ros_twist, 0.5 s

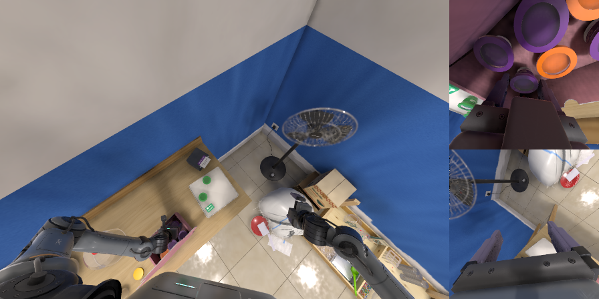R 318 -290 307, 42 0 -91, -91 0 -42, 94. L 113 294 41, 27 5 -96, -19 98 0, 62. Base. Head 10 66. Camera 219 10 1046, 40 7 -91, 18 -98 0

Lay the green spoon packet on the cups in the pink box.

right_twist: {linear: {x: 0.000, y: 0.000, z: 0.000}, angular: {x: 0.00, y: 0.00, z: 0.00}}
right_gripper: {position: 0.094}
left_twist: {linear: {x: 0.053, y: -0.035, z: 0.147}, angular: {x: 0.01, y: 0.04, z: -0.24}}
left_gripper: {position: 0.058}
cmd_vel: {linear: {x: 0.000, y: 0.000}, angular: {z: 0.000}}
head: {pan: 0.00, tilt: 0.00}
